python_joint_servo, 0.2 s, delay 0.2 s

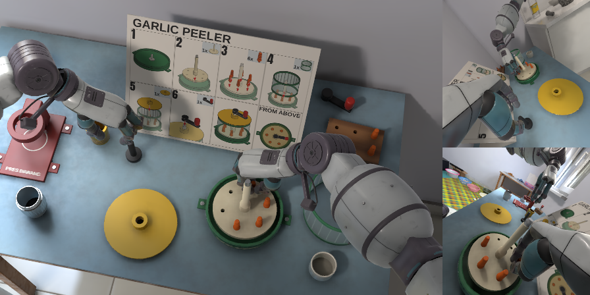R joints 56 60 -69 98 103 -48 -61, 564 -250 55, -3 7 -100, 19 98 6, 0, tips 22 46 152, 30 62 153, 5 68 155. L joints 60 43 -61 104 82 -64 -38, 594 66 155, 0 -1 -100, -7 100 -1, 32, tips 22 -32 153, 30 -84 154, 6 -85 154. Torso joints 545. Camera 33 -260 1387, 42 7 -91, 16 -99 0
right.servo_j([0.973, 1.052, -1.210, 1.710, 1.794, -0.838, -1.060])
right.gripper.move(0.000)
right.move_thumb(0.022, 0.046, 0.152)
right.move_index(0.030, 0.062, 0.153)
right.move_middle(0.005, 0.068, 0.155)
left.servo_j([1.039, 0.747, -1.057, 1.818, 1.435, -1.115, -0.664])
left.gripper.move(0.032)
left.move_thumb(0.022, -0.032, 0.153)
left.move_index(0.030, -0.084, 0.154)
left.move_middle(0.006, -0.085, 0.154)
torso.move(0.545)

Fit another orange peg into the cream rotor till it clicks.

right.servo_j([0.975, 1.048, -1.211, 1.709, 1.790, -0.840, -1.054])
right.gripper.move(0.019)
right.move_thumb(0.022, 0.036, 0.153)
right.move_index(0.030, 0.078, 0.154)
right.move_middle(0.006, 0.081, 0.154)
left.move_thumb(0.021, -0.031, 0.153)
